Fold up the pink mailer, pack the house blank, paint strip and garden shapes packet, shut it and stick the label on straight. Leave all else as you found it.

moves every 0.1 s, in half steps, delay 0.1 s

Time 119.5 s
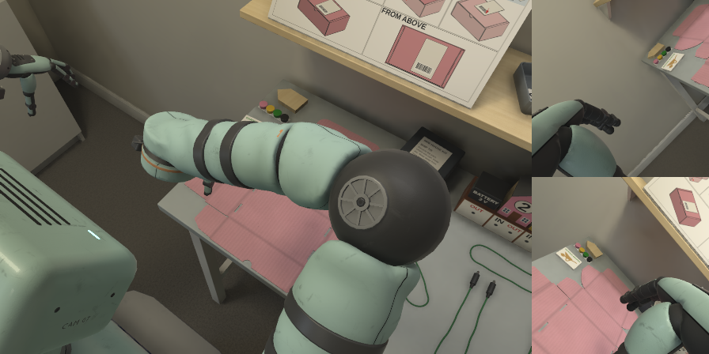C557 R481645347500600500558500581081t513490603i518589604m503590605e522570287 L392647391500600499442499419080t513510603i518411604m503411605e324627330

hold
hold
hold
hold
R491502494499500506500
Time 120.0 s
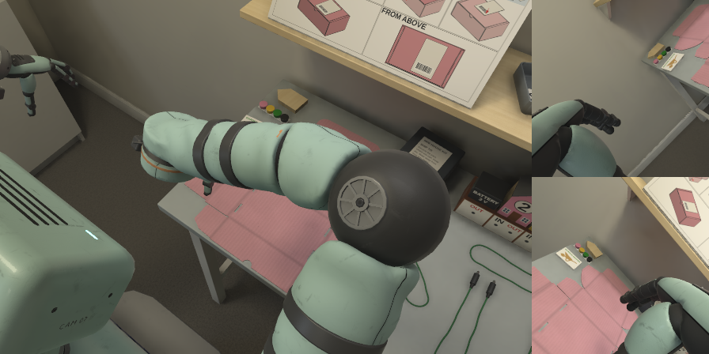C557 R482645347500600500558500581081t513490603i518589604m503590605e522570287 L393647391500600499442499419080t513510603i518411604m503411605e324626330

R476514491495504521500e509516509
R455526486491508539500e518528514
R433534480486512559500e530542518
R410530472481520579500e540556520
R391516466474530596500e548574522
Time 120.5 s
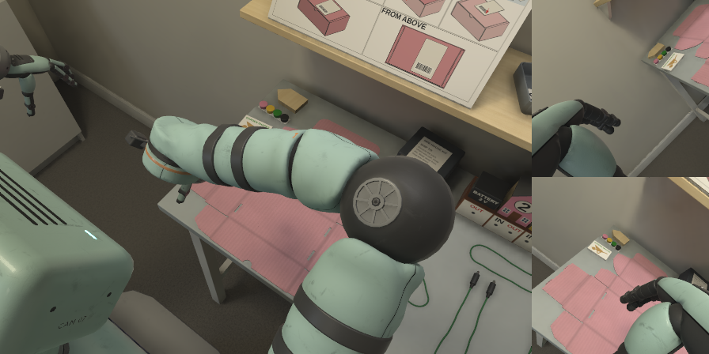C557 R465652343457590491558535573081t513490603i518589604m503590605e529579290 L393647391500600499442499419080t513510603i518411604m503411605e324626330

R381490466463542612500e554590520
R384456473449554627500e559606514
R405416492435564639500e561620505
R444384519420572648500e560630494
R501370549406576653500e556642481
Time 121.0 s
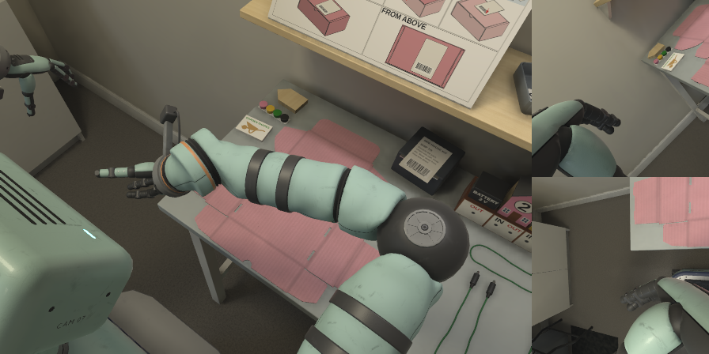C557 R436634340401491514493599513081t513490603i518589604m503590605e543606293 L393647391500600499442499419080t513510603i518411604m503411605e324626330

R564378577396576656500
R627410596389572660500
R680458601389570663500
R715520588395566661500e518644430
R725576561404564657500e508634422
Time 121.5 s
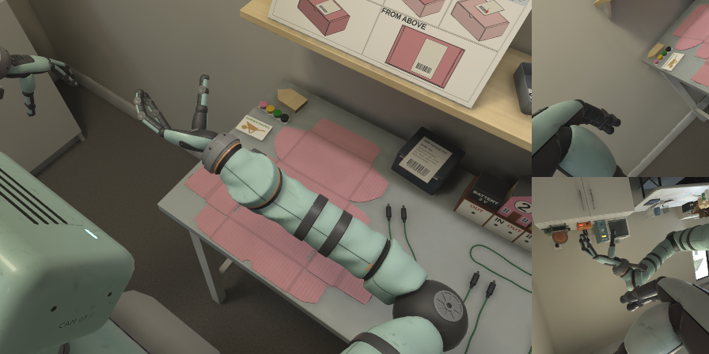C557 R475617368498470595401491495081t513490603i518589604m503590605e554644280 L393647391500600499442499419080t513510603i518411604m503411605e324626330

R719620528414564650500e497622418
R697648495424564637500e489606417
R667660464435562622500e484588417
R632656443446560602500e481572423
R600638434454554583500e479558434
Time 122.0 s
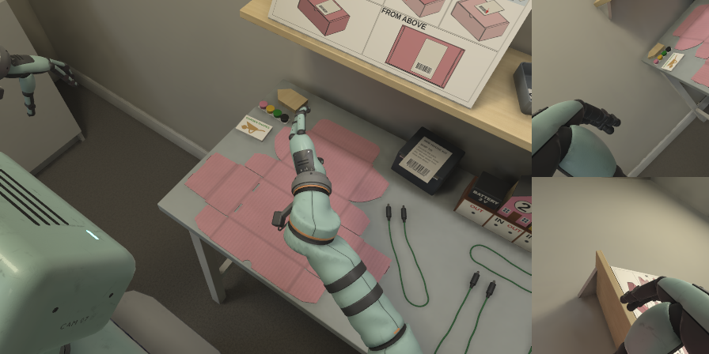C557 R523654367532556576473428564081t513490603i518589604m503590605e553666261 L393647391500600499442499419080t513510603i518411604m503411605e324627330

R573614434464546566500e481544444
R549588442474536549500e487532458
R530556456481526531500e490520473
R517528475489514515500
hold
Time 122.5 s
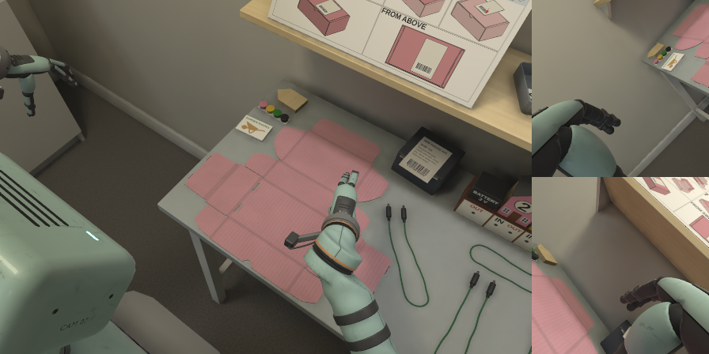C557 R538680352517586547530450581081t513490603i518589604m503590605e549677246 L393647391500600499442499419080t513510603i518411604m503411605e324626330

hold
hold
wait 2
R499494496
hold
hold
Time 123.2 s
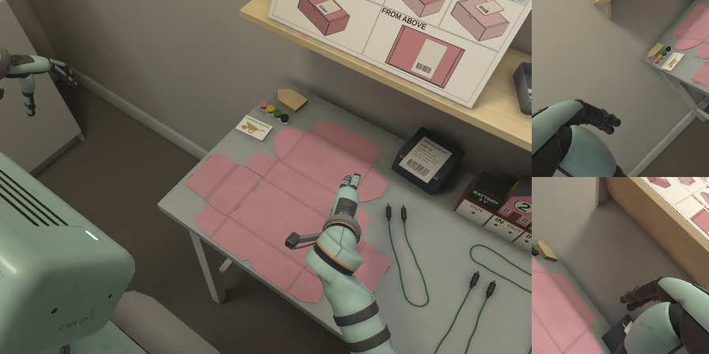C557 R538680352517587547530450581081t513490603i518589604m503590605e549677246 L393647391500600499442499419080t513510603i518411604m503411605e324626330

hold
Li500499500
Lt500505498i500494497m500497498
Lt500512494i500488494m500490495
Lt498516490i500483489m500484490
Lt499515489i500482487m500483488
Lt500511490m500489491
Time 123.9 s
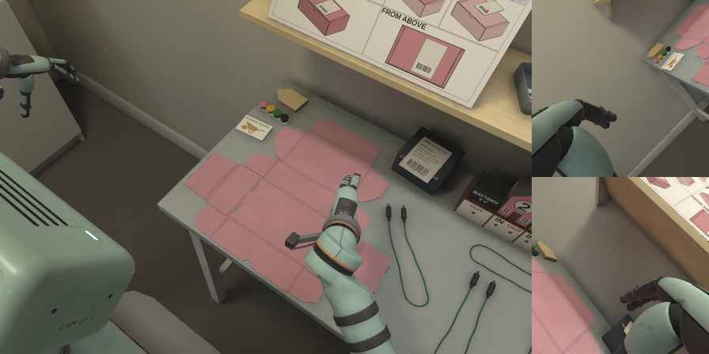C557 R538680352518587547530450581081t513490603i518589604m503590605e549677246 L393647391500600499442499419080t512525595i518396597m503396596e324626330

Lt501506494i500495494m500493494
Li500497497
hold
Ri500501500 Li500499499
Rt500496498i500506497m500503498
Rt499488494i500513493m500510495
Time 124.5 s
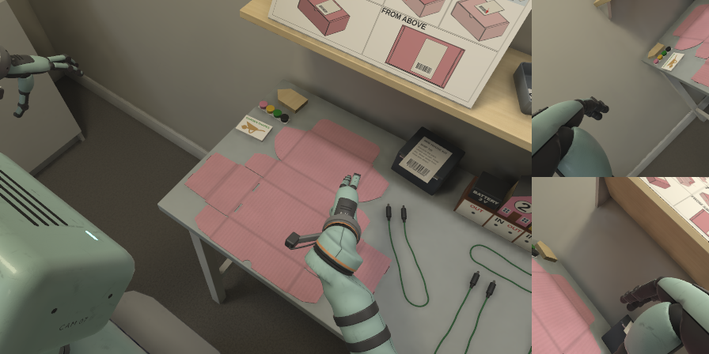C557 R538680352518587547530450581081t513489603i518590604m503590605e549677246 L393647391500600499442499419080t513531589i518390590m503389590e324626330

Rt500483489i500518488m500512492
Rt499484489i500518487m500517488
Rt500489491i500511490m500513490
hold
Rt501498497
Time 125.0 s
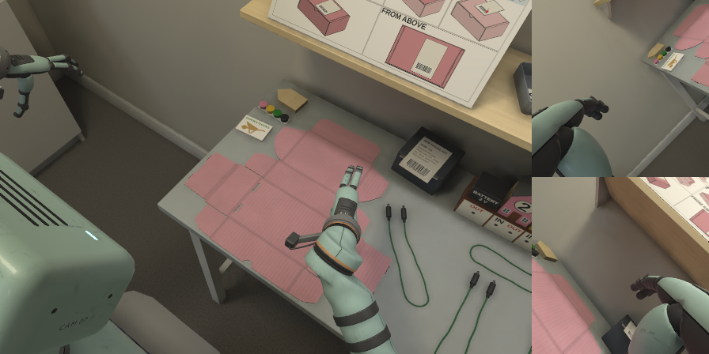C557 R538680352518587547530450581081t512469590i518610590m503610592e549677246 L393647391500600499442499419080t513531589i518390590m503389590e324626330

hold
hold
Le505522511
Le507540517
Le514544519
